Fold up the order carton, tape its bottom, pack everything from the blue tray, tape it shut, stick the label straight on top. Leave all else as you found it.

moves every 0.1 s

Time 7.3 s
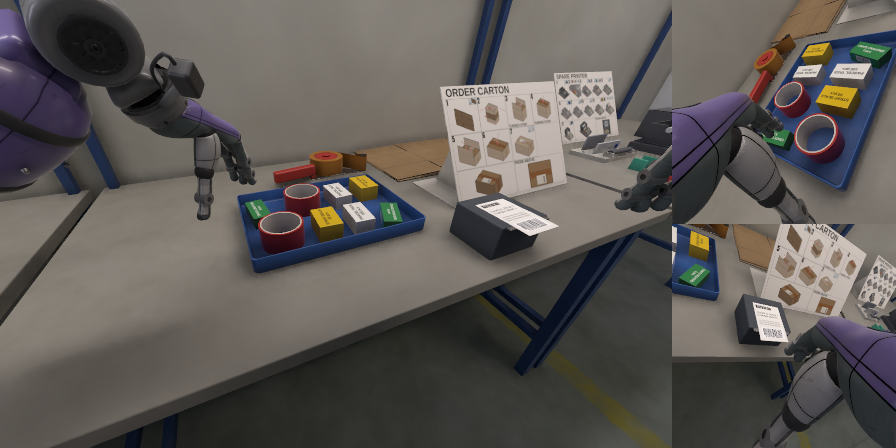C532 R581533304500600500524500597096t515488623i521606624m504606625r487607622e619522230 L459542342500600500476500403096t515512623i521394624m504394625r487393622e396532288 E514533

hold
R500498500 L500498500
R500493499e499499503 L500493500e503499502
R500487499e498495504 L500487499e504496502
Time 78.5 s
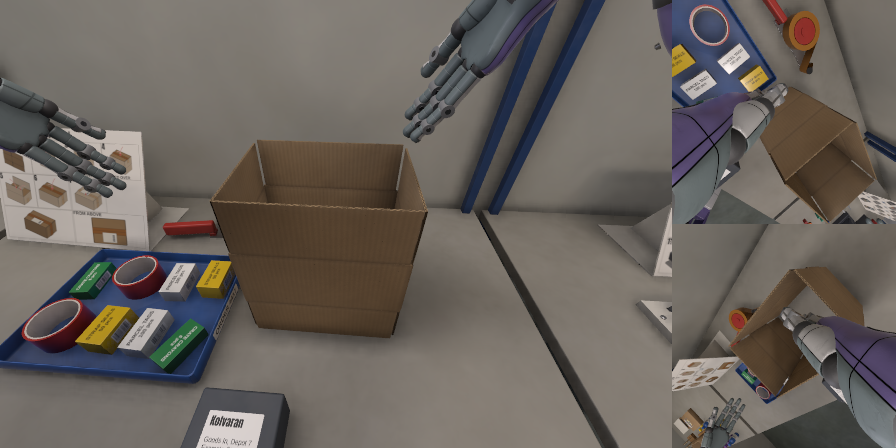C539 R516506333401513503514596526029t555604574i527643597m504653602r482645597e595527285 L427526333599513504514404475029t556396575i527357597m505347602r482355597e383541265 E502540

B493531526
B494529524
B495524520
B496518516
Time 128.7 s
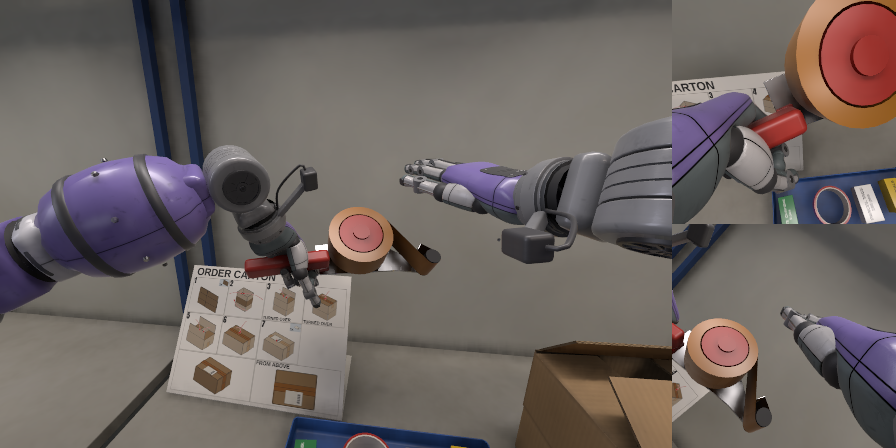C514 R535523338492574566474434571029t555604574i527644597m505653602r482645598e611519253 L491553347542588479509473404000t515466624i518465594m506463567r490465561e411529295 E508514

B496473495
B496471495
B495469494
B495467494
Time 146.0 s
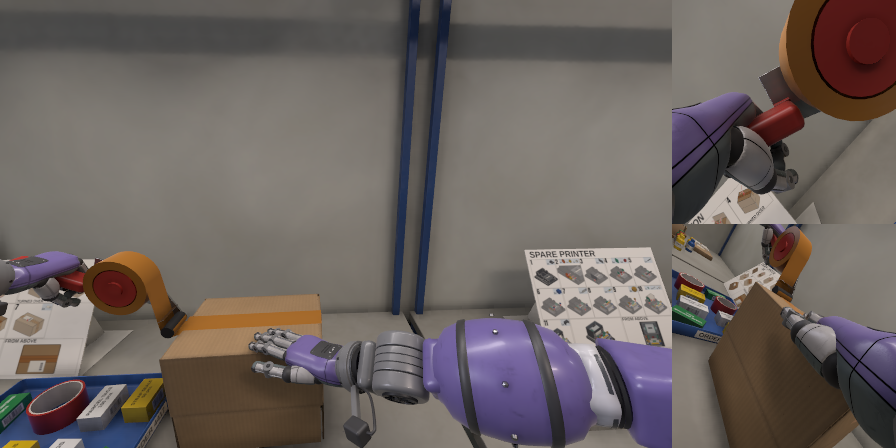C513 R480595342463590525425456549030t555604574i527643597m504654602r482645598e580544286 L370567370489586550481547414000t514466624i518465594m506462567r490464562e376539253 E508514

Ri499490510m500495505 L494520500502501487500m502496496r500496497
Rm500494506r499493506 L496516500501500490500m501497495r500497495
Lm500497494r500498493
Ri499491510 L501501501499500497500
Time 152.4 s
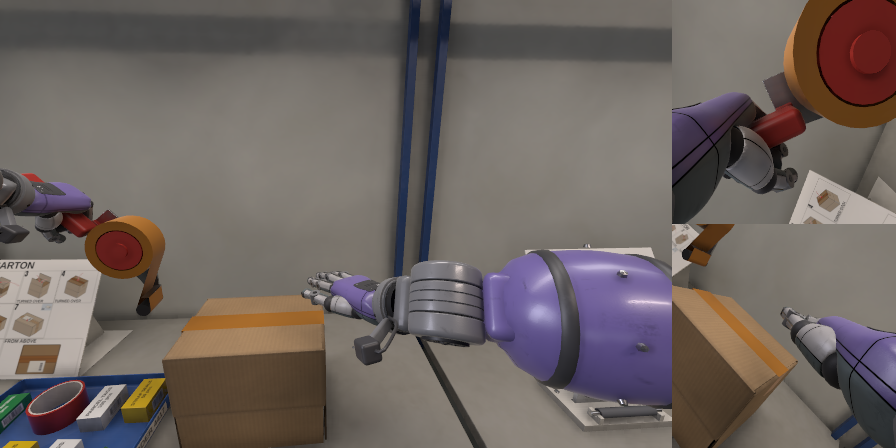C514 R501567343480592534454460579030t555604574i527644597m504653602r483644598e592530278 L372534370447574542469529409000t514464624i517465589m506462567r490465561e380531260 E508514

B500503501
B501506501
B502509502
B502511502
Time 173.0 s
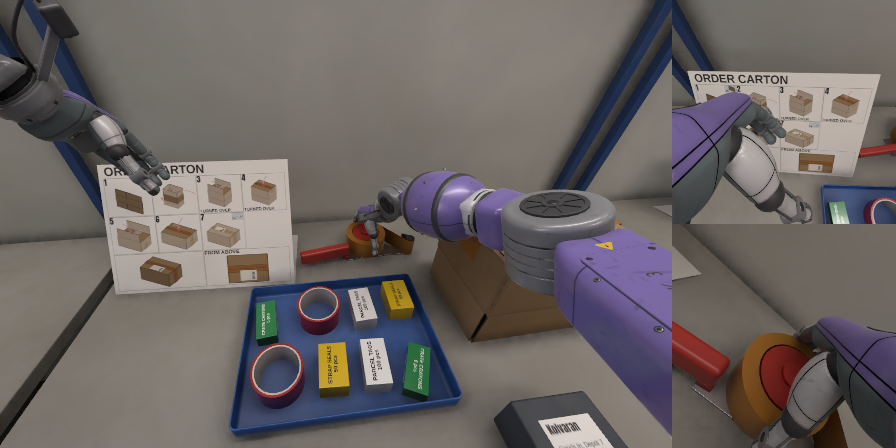C536 R522619394501600501469499595096t516489623i522614619m505608626r488600622e560546307 L431545341548588497543474413080t515501625i521406625m504406625r488405622e385519256 E492537

hold
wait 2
Rt499526503i499472507m500480501r501496501
Rt499508502i499490504m500493501r500498500
Rt500499500i500501500m500501500r500501500
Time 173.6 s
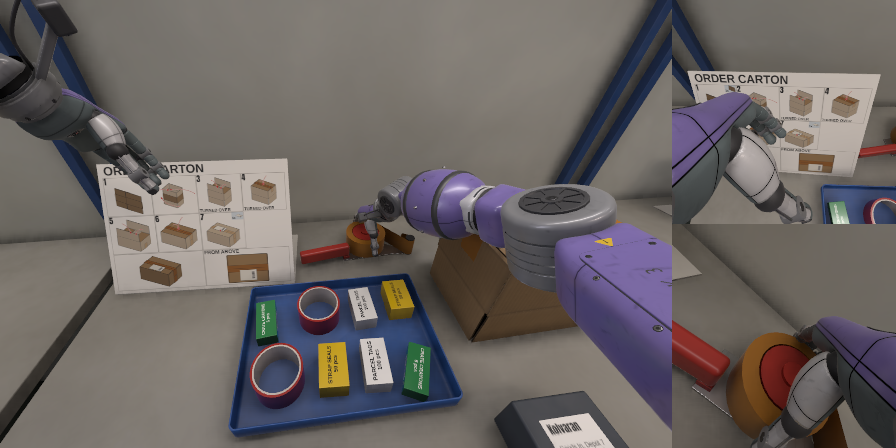C536 R522618393501600501469499595096t517488623i522615619m505608625r488601622e560545307 L431545341548588497543474413080t515501625i521406625m504406625r488405622e385519256 E492537

Rm500501499r500501500
Rt499500500i500499500m500501499r500502500
Rt500501500i500500499m500502498r500502500
Rt500498499i500503496m500505496r500507498
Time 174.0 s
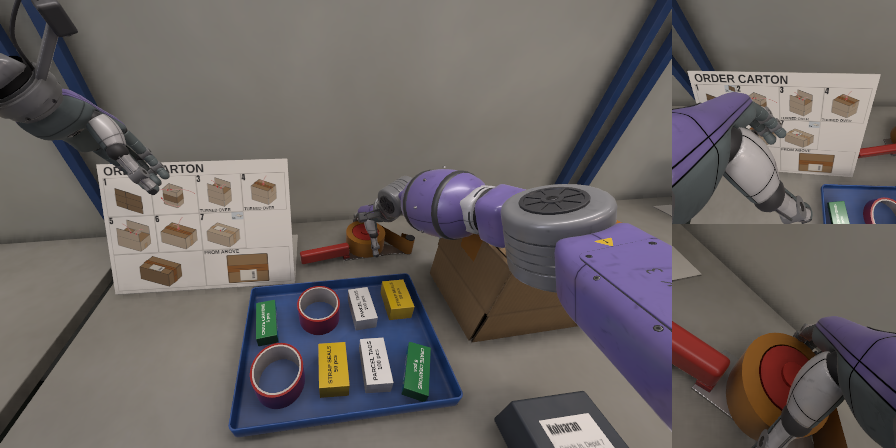C536 R522618393501600501469499595096t517484622i522618617m505611624r488603622e560545307 L431545341548588497543474413080t515501625i521406625m504406625r488405622e385519256 E492537

Rt499490494i500510491m500509493r500512494
Rt500484490i499512490m500513491r500514492
Rm500510492r500515491
Rt498494495i500503497m499505496r500510493
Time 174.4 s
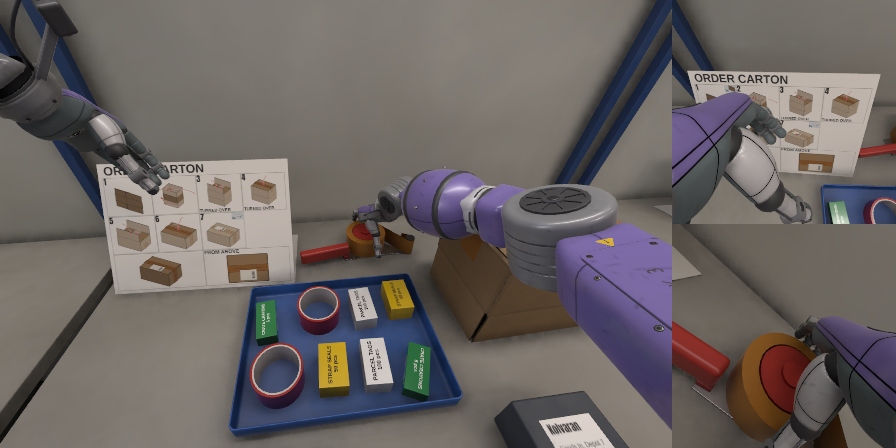C536 R522618393501600501469499595096t517470613i521630607m505624615r487619614e560545307 L431545341548588497543474413080t515501625i521406625m504406625r488405622e385519256 E492537

Rt499499499i500500501
R500498500t499500500i500498502
R500486500i500496503
R500472500i500496503
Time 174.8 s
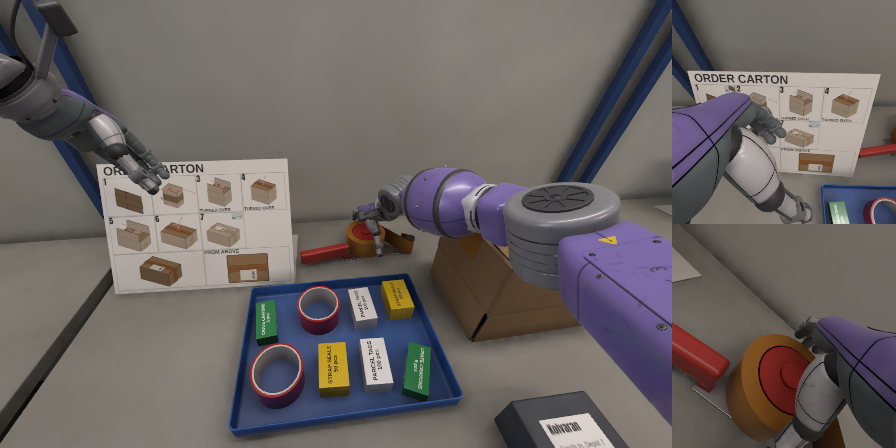C536 R522616393501600501469499595096t515469612i521628609m504625613r487624610e561543307 L431545341548588497543474413080t515501625i521406625m504406625r488405622e385519256 E492537

R500464500i500496504
R500460500
R500454500
R500453500e507472499
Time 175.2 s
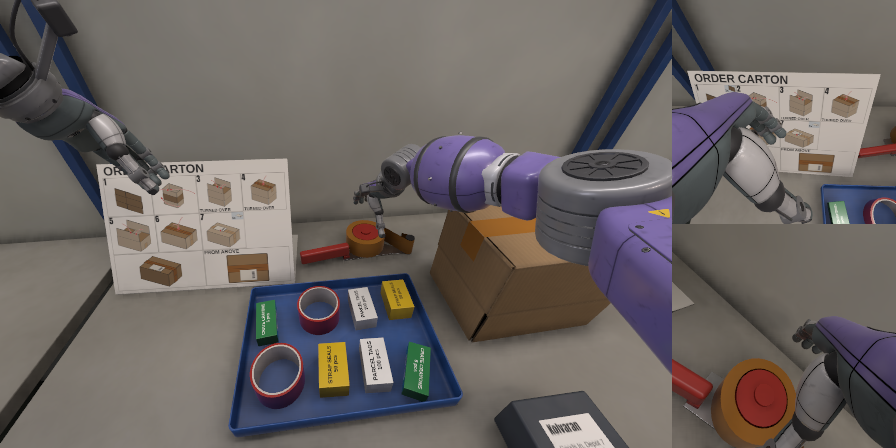C536 R522599394501600501469499595096t515469612i521624612m504625613r487624610e566534307 L431545341548588497543474413080t515501625i521406625m504406625r488405622e385519256 E492537

R500469500
hold
hold
hold
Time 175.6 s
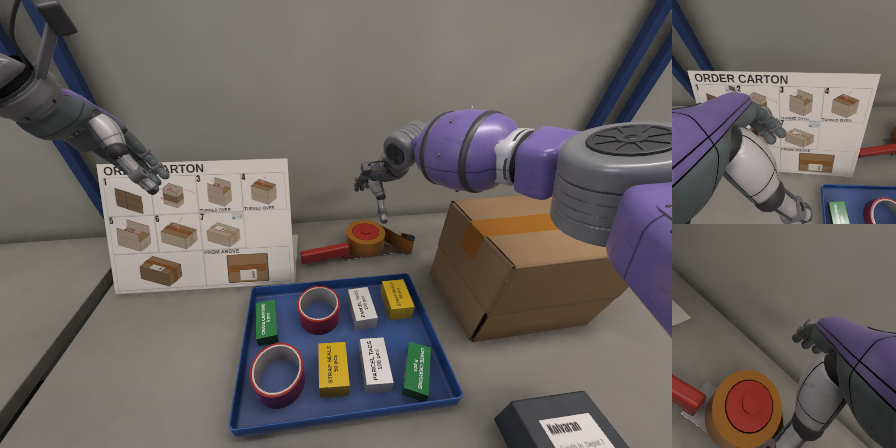C536 R522591393501600501469499595096t515469612i521624612m504625613r487624610e566529306 L431545341548588497543474413080t515501625i521406625m504406625r488405622e385519256 E492537

R500500500
hold
R500489500
R500469500500501500500
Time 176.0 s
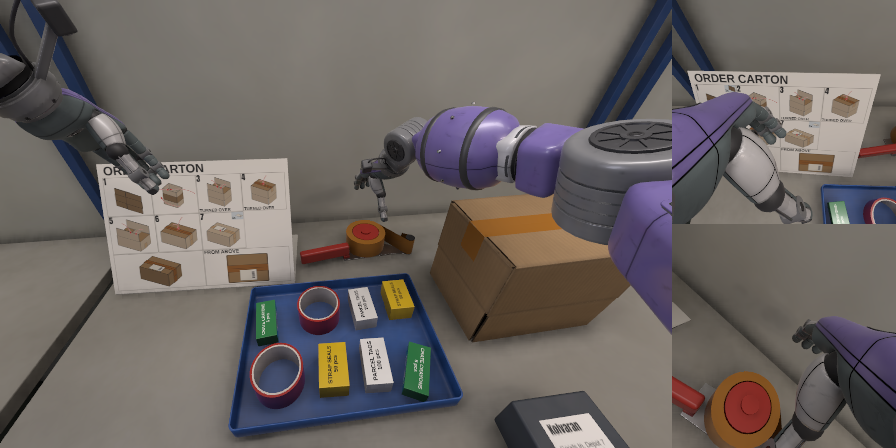C536 R522588393501600501469499595096t515469612i521624613m504625613r487624610e567528306 L431545341548588497543474413080t515501625i521406625m504406625r488405622e385519256 E492537

R500453500
R500449500
R500451500e498477496
R500450500e495476497
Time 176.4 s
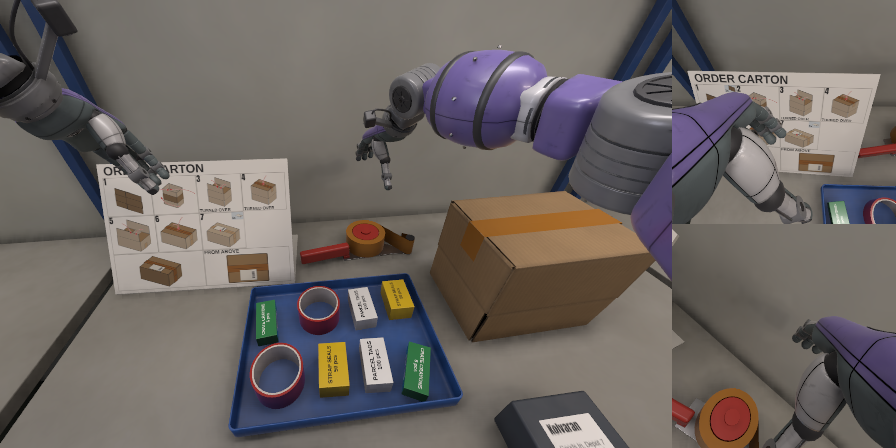C536 R522566394500600501470499595096t515469612i521624613m504625613r487624610e567519305 L431545341548588497543474413080t515501625i521406625m504406625r488405622e385519256 E492537

R500463499e495484499
R499482500e497492498
hold
hold
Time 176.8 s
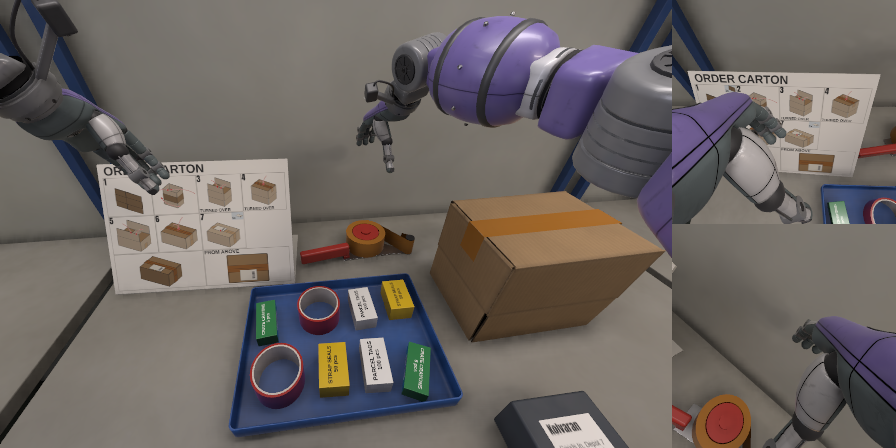C536 R522559394501600501470499595096t515469612i521624613m504625613r487624610e566514305 L431545341548588497543474413080t515501625i521406625m504406625r488405622e385519256 E492537

hold
hold
hold
R500501500
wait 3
B500499500
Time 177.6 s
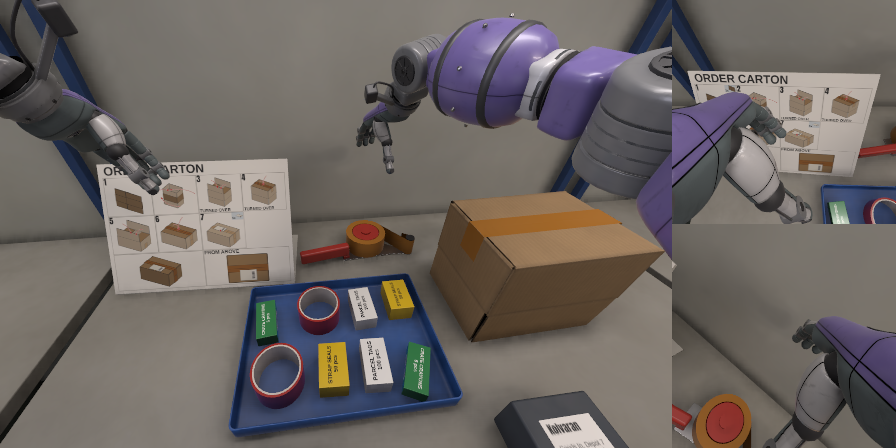C536 R522559394501600501470499595096t515469612i521624613m504625613r487624610e565514305 L431545341548588497543474413080t515501625i521406625m504406625r488405622e385519256 E492537

B499497500
B499494500
B498491500
L501500500 B498488500
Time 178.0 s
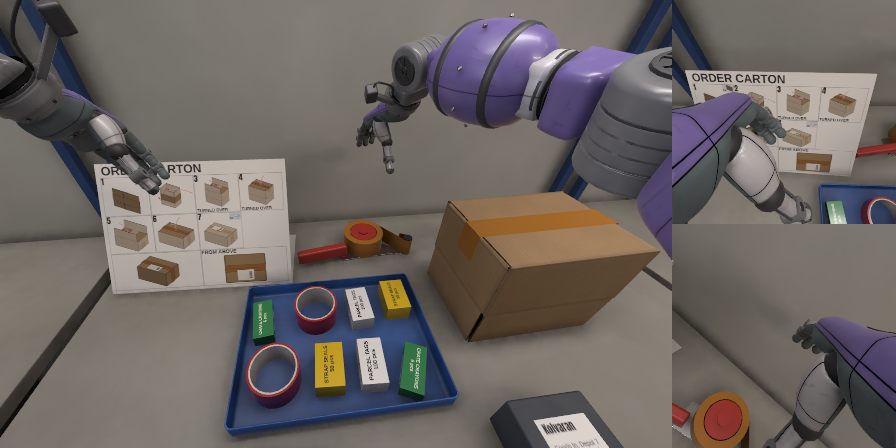C536 R522559394501600501470499595096t515469612i521624613m504625613r487624610e566514305 L431545341548588497543474413080t515501625i521406625m504406625r488405622e385519256 E492537

B497484499
B497482499
B496479500
B496477500
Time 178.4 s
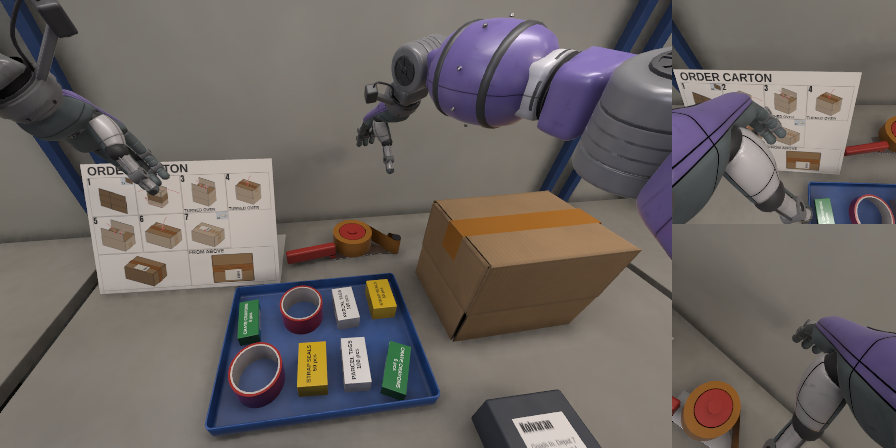C536 R522559394501600501470499595096t515469612i521624613m504625613r487624610e566514305 L431545341548588497543474413080t515501625i521406625m504406625r488405622e385519256 E492537

B495474500
B495472499
B495470499
B494468499
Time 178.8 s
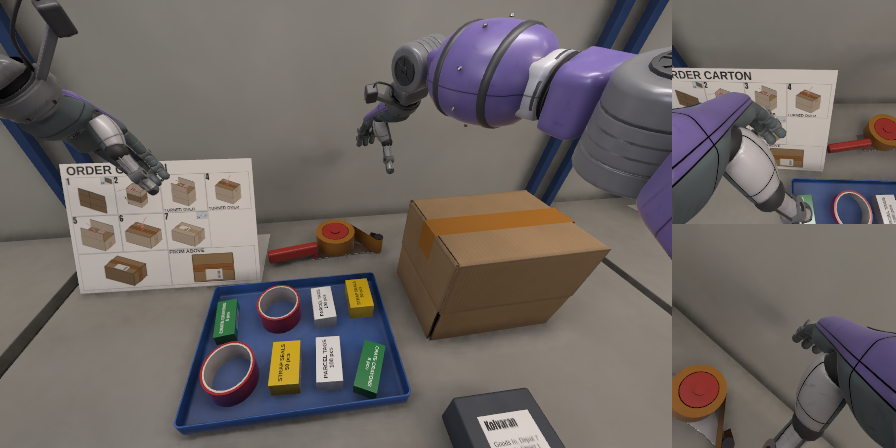C536 R522559394501600501470499595096t515469612i521624613m504625613r487624610e566514305 L431545341548588497543474413080t515501625i521406625m504406625r488405622e385519256 E492537

B494466500
B494464499
B493463499
B493462499
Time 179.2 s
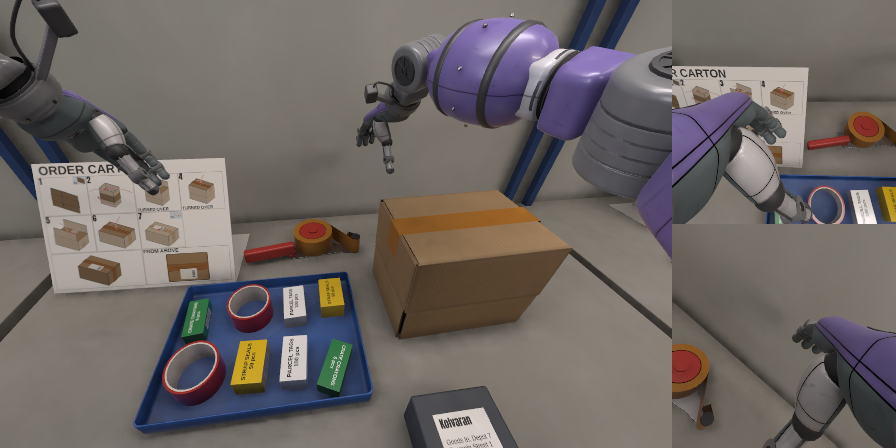C536 R522559394501600501470499595096t515469612i521624613m504625613r487624610e566514305 L431545341548588497543474413080t515501625i521406625m504406625r488405622e385519256 E492537

B493461500
B493461499
B493460499
B493460499
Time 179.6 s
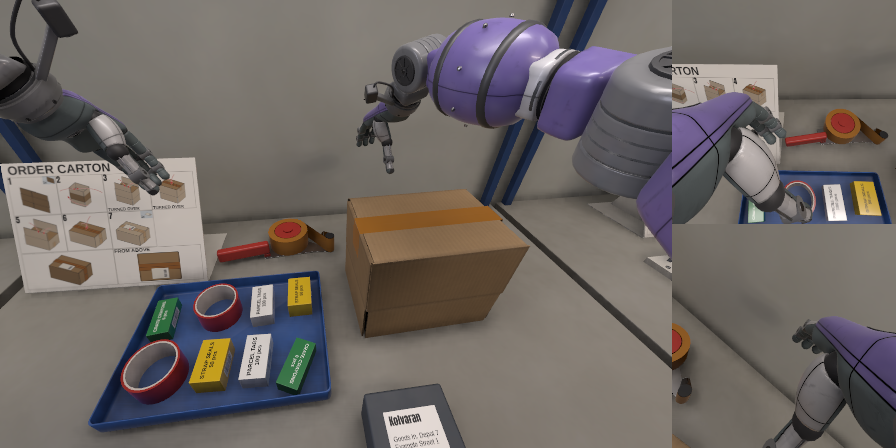C536 R522559394501600501470499595096t515469612i521624613m504625613r487624610e565514305 L431545341548588497543474413080t515501625i521406625m504406625r488405622e385519256 E492537

B493460500
B493461499
B493461499
B493462499
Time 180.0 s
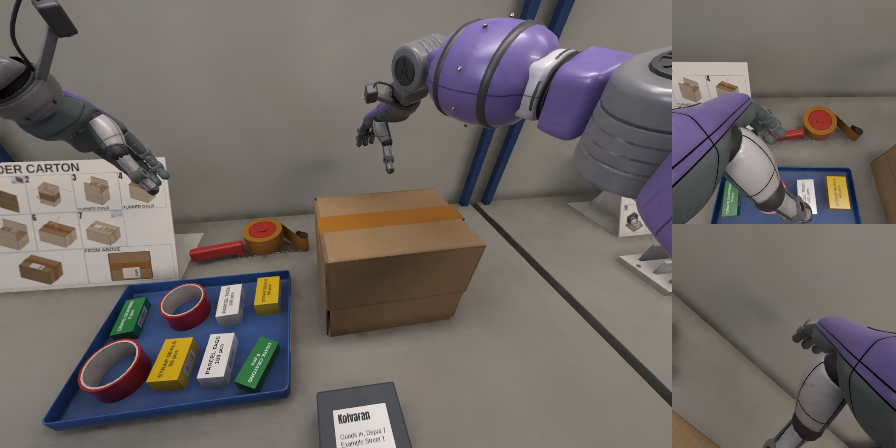C536 R522559394501600501470499595096t515469612i521624613m504625613r487624610e566514305 L431545341548588497543474413080t515501625i521406625m504406625r488405622e385519256 E492537

B493464500
B493465499
B494468499
B495469499
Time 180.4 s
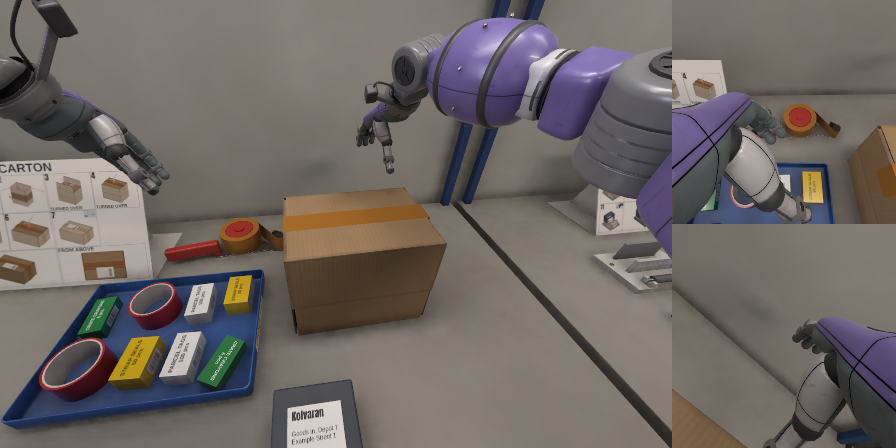C536 R522559394501600501470499595096t515469612i521624613m504625613r487624610e565514305 L431545341548588497543474413080t515501625i521406625m504406625r488405622e385519256 E492537

B495471500
B495473500
B495475500
B496478499
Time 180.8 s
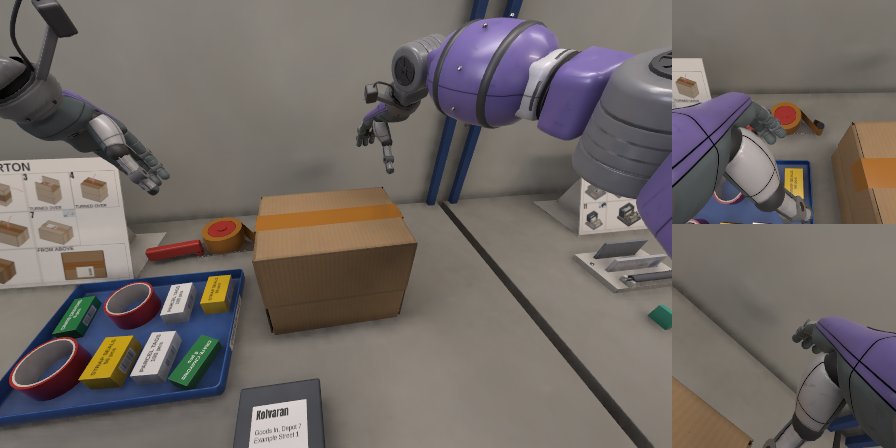C536 R522559394501600501470499595096t515469612i521624613m504625613r487624610e565514305 L431545341548588497543474413080t515501625i521406625m504406625r488405622e385519256 E492537

B496480499
B497483500
B498486500
B498490500
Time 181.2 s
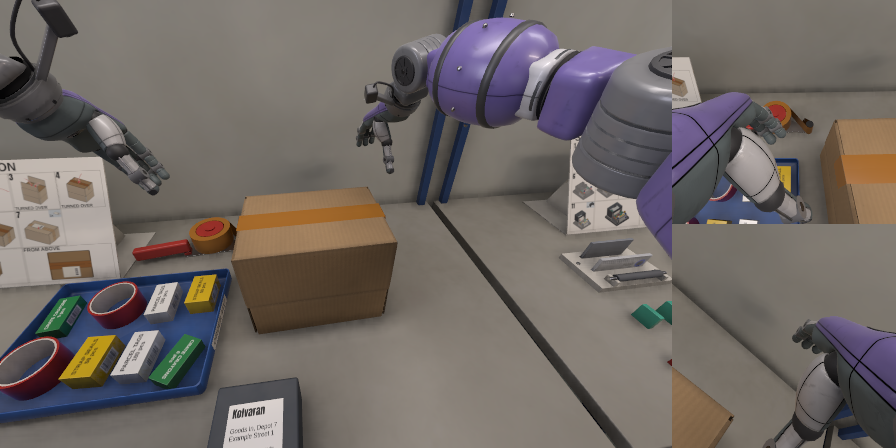C536 R522559394501600501470499595096t515469612i521624613m504625613r487624610e565514305 L431545341548588497543474413080t515501625i521406625m504406625r488405622e385519256 E492537

B499493500
hold
hold
hold
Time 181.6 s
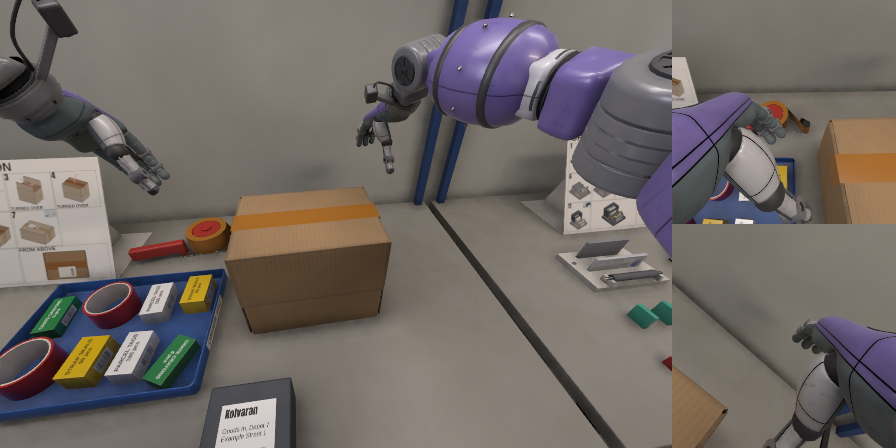C536 R522559394501600501470499595096t515469612i521624613m504625613r487624610e565514305 L431545341548588497543474413080t515501625i521406625m504406625r488405622e385519256 E492537

hold
hold
hold
hold
